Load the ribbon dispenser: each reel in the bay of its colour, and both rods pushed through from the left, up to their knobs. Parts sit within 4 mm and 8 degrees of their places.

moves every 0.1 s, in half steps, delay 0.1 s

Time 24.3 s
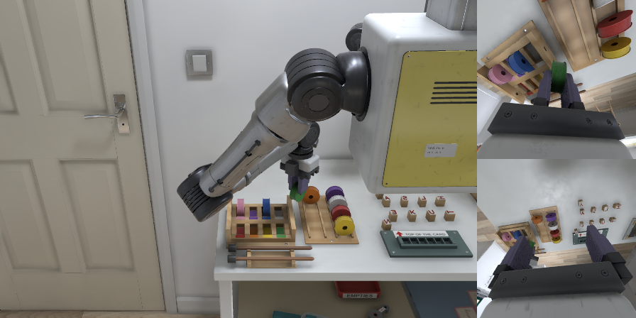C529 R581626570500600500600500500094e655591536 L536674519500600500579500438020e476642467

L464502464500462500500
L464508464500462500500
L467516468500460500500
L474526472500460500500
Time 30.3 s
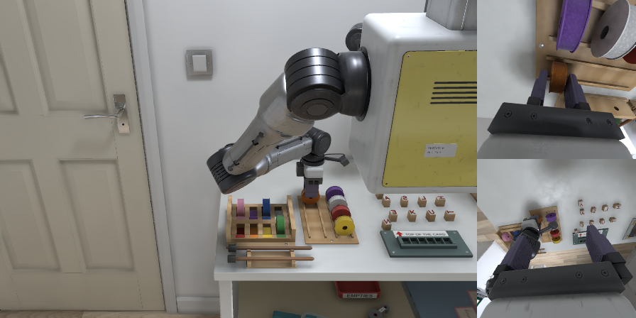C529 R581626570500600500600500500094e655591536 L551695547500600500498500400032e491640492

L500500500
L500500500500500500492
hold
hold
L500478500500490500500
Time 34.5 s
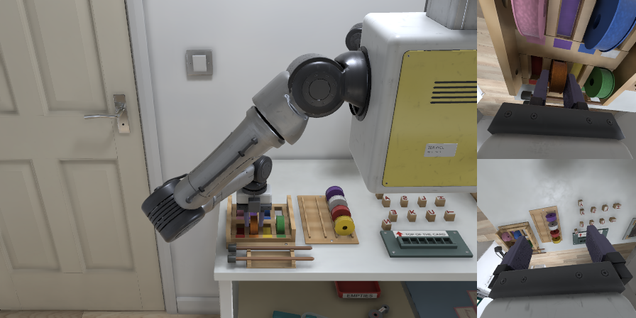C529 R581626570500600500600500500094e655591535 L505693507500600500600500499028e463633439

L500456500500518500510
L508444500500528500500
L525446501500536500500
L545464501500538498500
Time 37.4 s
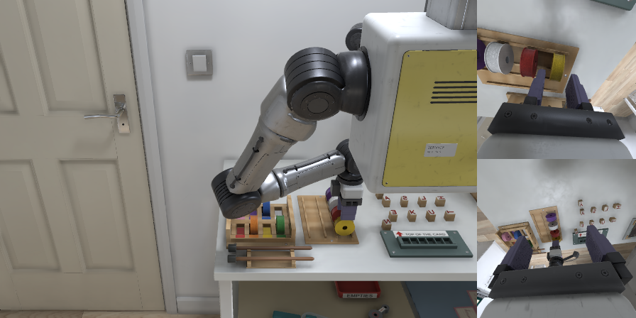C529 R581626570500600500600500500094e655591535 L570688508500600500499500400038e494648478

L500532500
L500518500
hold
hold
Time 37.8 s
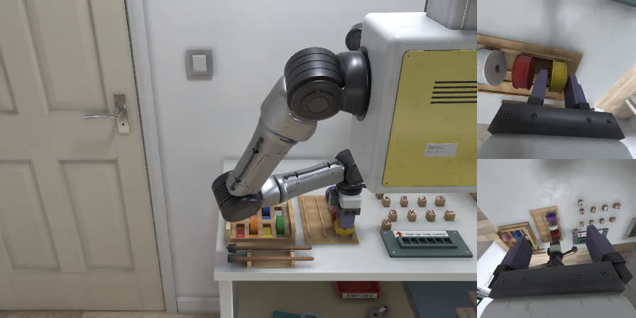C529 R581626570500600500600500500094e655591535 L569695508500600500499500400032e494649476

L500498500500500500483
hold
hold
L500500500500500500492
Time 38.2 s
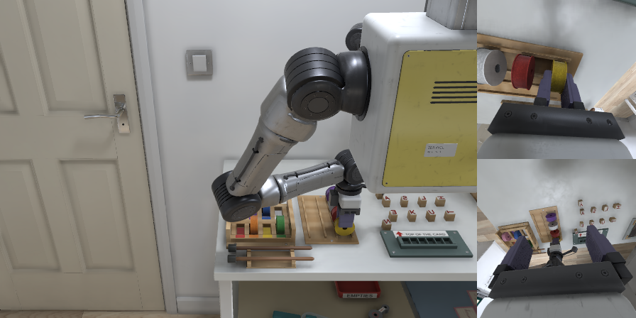C529 R581626570500600500600500500094e655591535 L569694508500600500499500400020e494649476

hold
hold
L500480500500492500500
L500456500500482500500
L498442500500472500500
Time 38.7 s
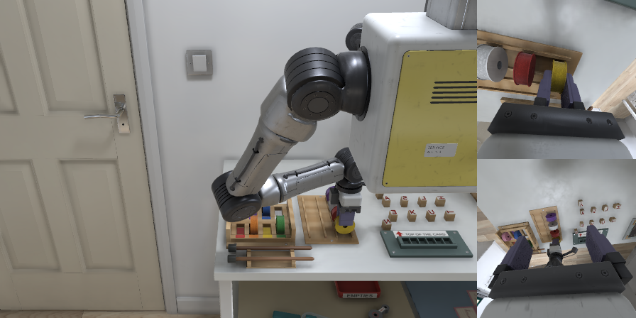C529 R581626570500600500600500500094e655591535 L569691508500600500503500400020e494649476

L494436501500464500500
L482438500500460500500
L465446499500460500500e478494492
L449464500500462500500e453478501
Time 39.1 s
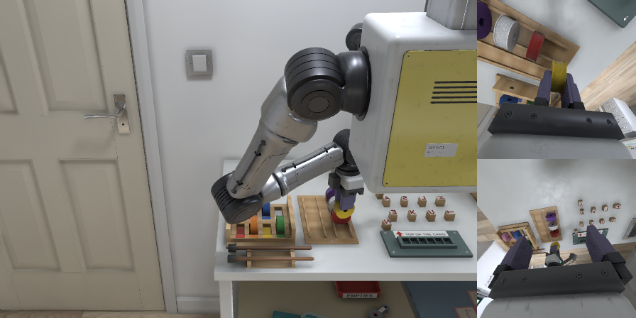C529 R581626570500600500600500500094e655591535 L567678508500600500530500405020e494650475

L437478500500462500500e436464505
L433488501500460500500e434466486
L433496499498460500500
L432502497498460500500
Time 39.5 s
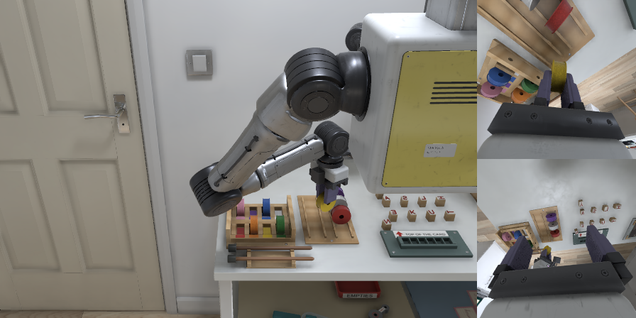C529 R581626570500600500600500500094e655591536 L553673508500600500557500418020e482644474

L433502499500462500500
L431500501502462500500
L431500499500462502500
L433500499500462502500
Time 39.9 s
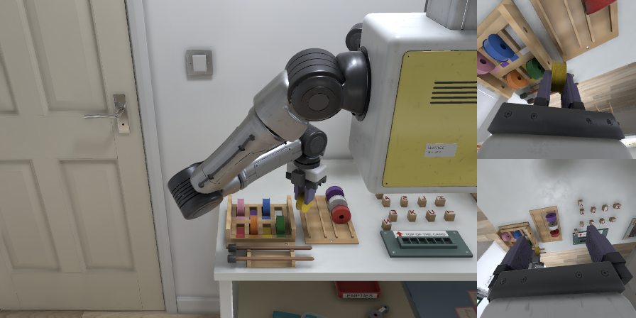C529 R581626570500600500600500500094e655591536 L538674508500600500578500438020e471638465

L433500499500460500500
L431504499500460500500
L433510499500462500500
L443526499500462500500
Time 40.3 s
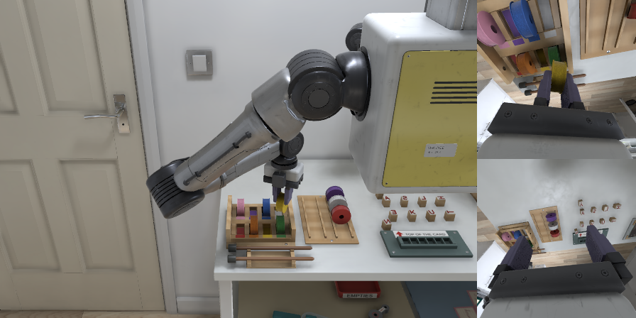C529 R581626570500600500600500500094e655591536 L523674508500600500593500464020e462631456

L455540499500460500500
L473546499500460500500
L488540500500464502500
L498524500500478502500
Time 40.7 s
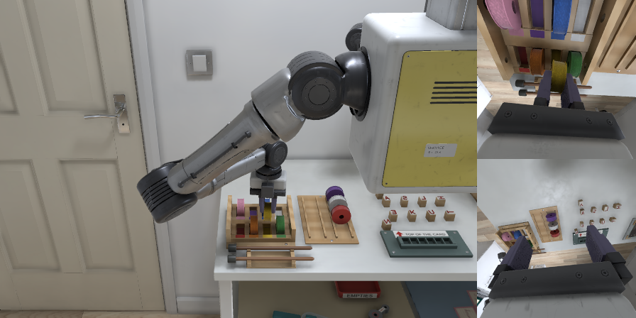C529 R581626570500600500600500500094e655591536 L515681507500600500599500489020e459629449

hold
hold
hold
L500520500
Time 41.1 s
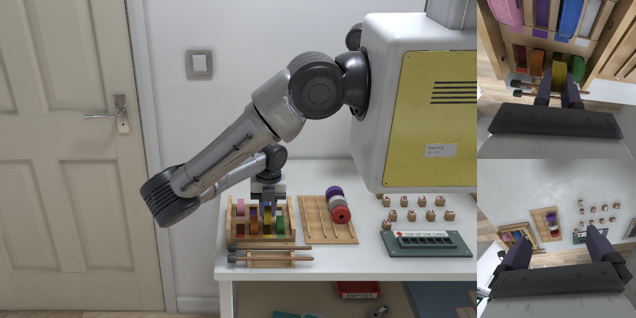C529 R581626570500600500600500500094e655591536 L515685507500600500600500499020e460631447

L500538500
L502540498
L500530498500500498510
L500518500500500498508
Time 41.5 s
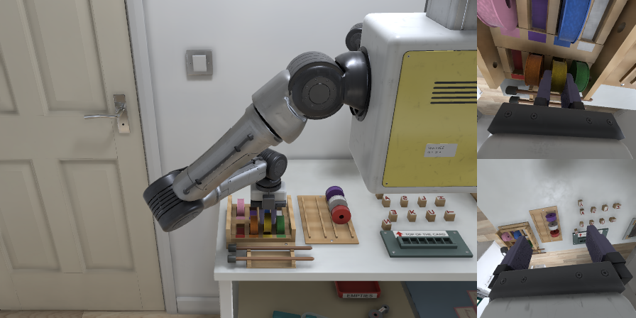C529 R581626570500600500600500500094e655591536 L515691507500600500600500499020e462632446

hold
hold
hold
hold
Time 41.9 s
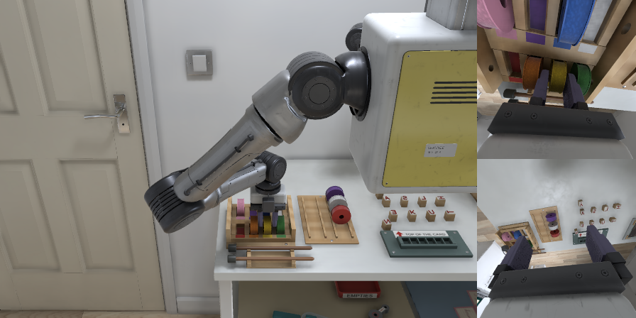C529 R581626570500600500600500500094e655591536 L515693507500600500600500499028e462633446

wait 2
L498478500500508502500
L500456500500518502510
L507446503500528500500
L519450504500536498500
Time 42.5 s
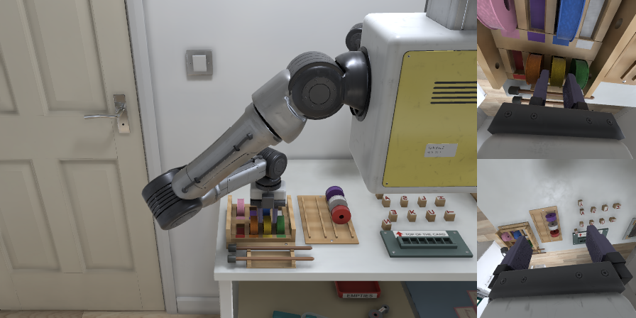C529 R581626570500600500600500500094e655591536 L515690507500600500600500494028e461631447

L536466509500538500500
L551482512500540500500
L560494515500540500500
L560498515500540500500
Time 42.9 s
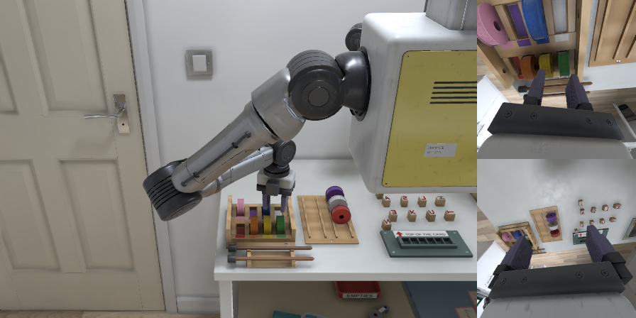C529 R581626570500600500600500500094e655591536 L520681509500600500595500469038e461631454

L558500515500538500500
L558500515500538500500
L560500515500540500500
L560500515500540500500
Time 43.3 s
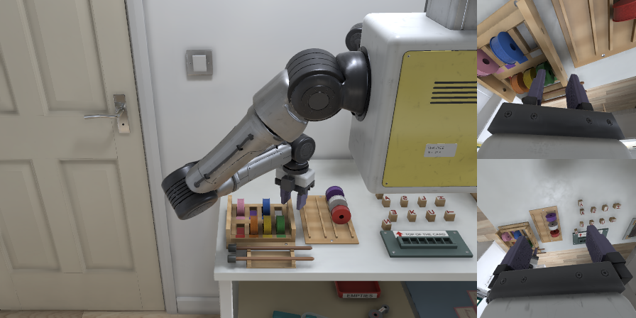C529 R581626570500600500600500500094e655591536 L535680512500600500579500439038e469637463

L560500515500538500500
L558500515500538500500
L558500515500540498500
L558500515500540498500
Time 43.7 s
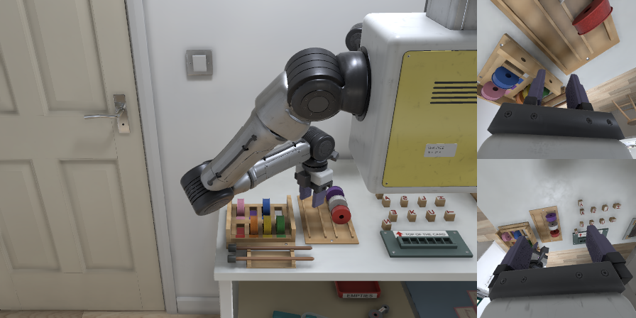C529 R581626570500600500600500500094e655591536 L546680515500600500561500421038e478641473

L560500513500538500500
L560502513500538500500
L558508515500538500500
L554514514500540500500
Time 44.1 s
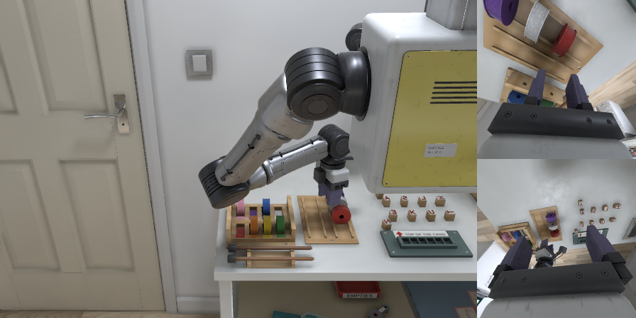C529 R581626570500600500600500500094e655591536 L559680518500600500535500406038e488643482

L538522509500540500500
L522526506500536500500
L507518503500522500500
hold
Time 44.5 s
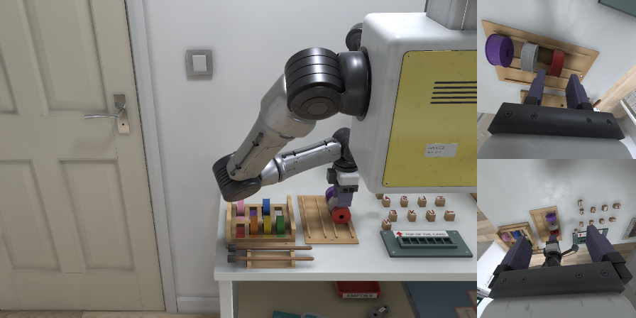C529 R581626570500600500600500500094e655591536 L569685521500600500502500400038e494643489

hold
L500520500
L500542502500500498494
L500544500
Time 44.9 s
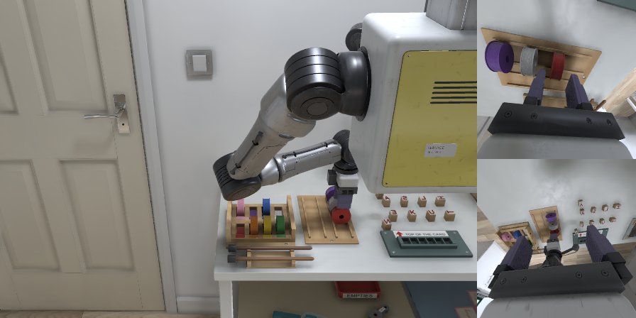C529 R581626570500600500600500500094e655591536 L569687521500600500499500400038e495643489

L500532500
L500516500
hold
hold
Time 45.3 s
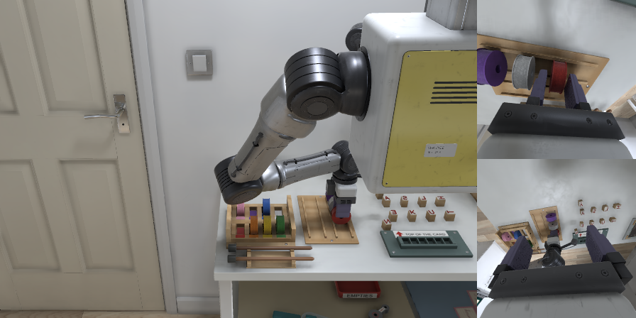C529 R581626570500600500600500500094e655591536 L570695521500600500499500400032e495645487

L500500500500500500483
hold
hold
L500500500500500500492
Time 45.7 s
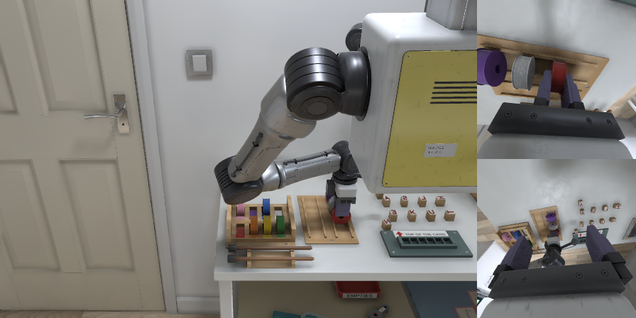C529 R581626570500600500600500500094e655591536 L570695521500600500499500400020e495645487

hold
hold
L500478500500492500500
L500454500500482500500
L494434499500470502500
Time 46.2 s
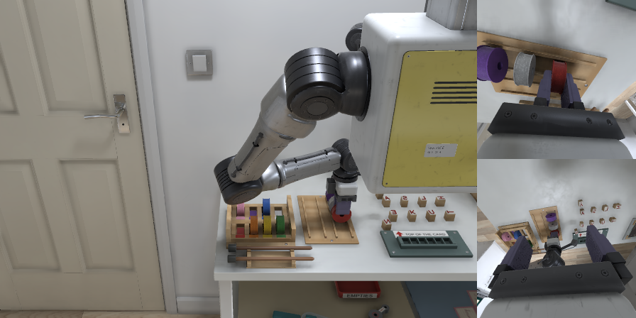C529 R581626570500600500600500500094e655591536 L570691521501600500503500400020e495645487

L485424497500464502500
L464430493500462500500
L441446489500460500500
L420470485500460500500
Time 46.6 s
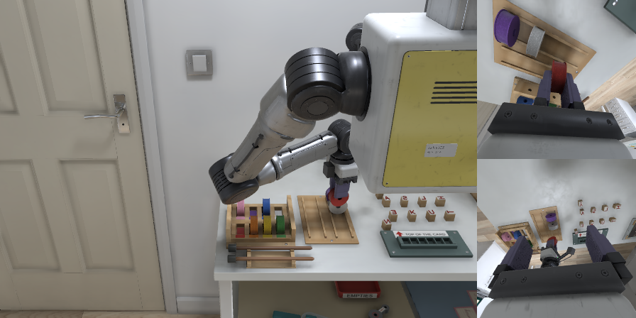C529 R582626570500600500600500500094e655591536 L564676520500600500529500404020e492644486

L413490484498460500500
L409498483498460500500
L409500483500462500500
L409500483500460500500
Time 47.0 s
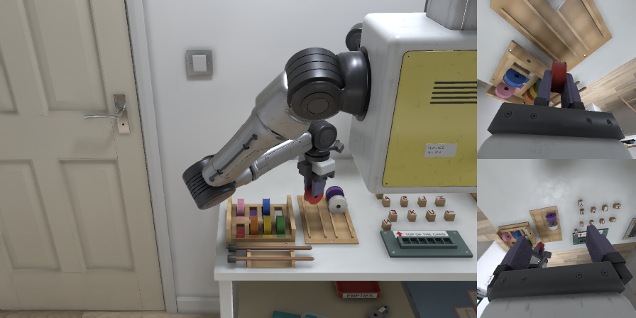C529 R581626570500600500600500500094e655591536 L545674517500600500557500418020e478640476

L411500485500460500500
L411500485500462500500
L411500483500462502500
L409500483500460502500
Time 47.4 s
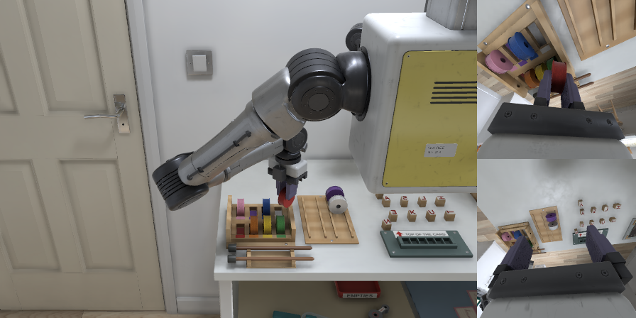C529 R581626570500600500600500500094e655591536 L526674513501600500578500438020e464632463

L409502485500460500500
L411504485500462500500
L413508484500462500500
L426524486500460500500
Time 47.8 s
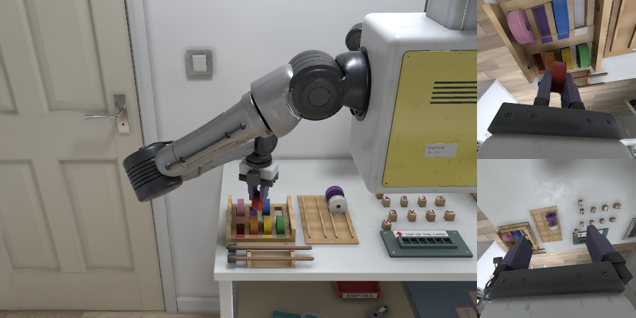C529 R581626570500600500600500500094e655591536 L506674510500600500593500463020e451618452

L445542490500460500500
L470546494500462500500
L487540496500464500500
L496524499500478502500
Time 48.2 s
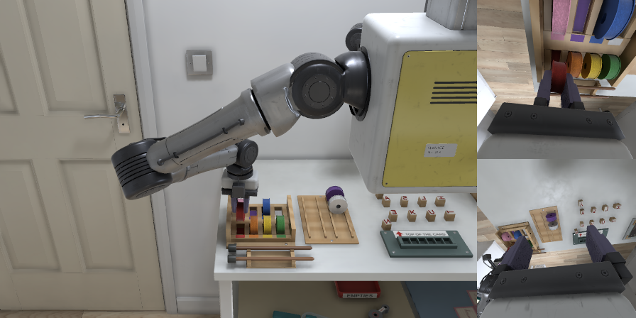C529 R581626570500600500600500500094e655591536 L496681508500600500599500489020e448613446

L500508500500492502500
hold
hold
L500520500
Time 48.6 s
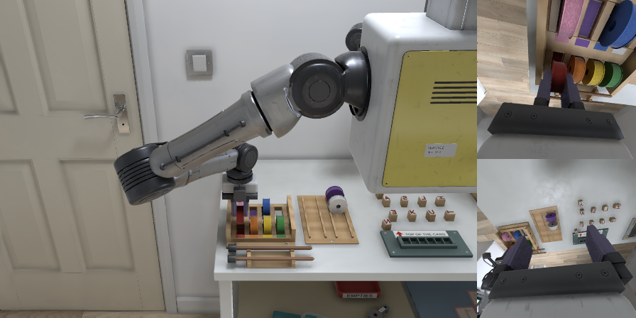C529 R581626570500600500600500500094e655591536 L496685508500600500600500499020e449615445

L500540500
L502540500
L500530500500500500510
L498516500500500500508
